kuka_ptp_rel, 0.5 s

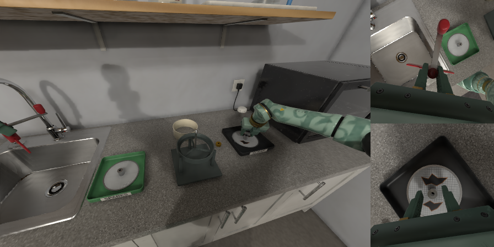R joints 90 66 -94 85 -130 75 29, 568 -480 42, 36 -16 -92, -42 -91 -1, 42. L joints 117 64 -87 89 -113 114 -52, 515 368 281, 24 -23 -94, -68 -74 1, 19. Torso joints 338. Base. Head -15 35. Camera 151 -22 481, 79 -20 -58, -25 -97 0

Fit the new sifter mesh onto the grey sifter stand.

R: PTP_REL {A1 6.47, A2 -0.79, A3 1.39, A4 10.83, A5 -2.54, A6 10.34, A7 -1.73}
L: GRIP(0.1)
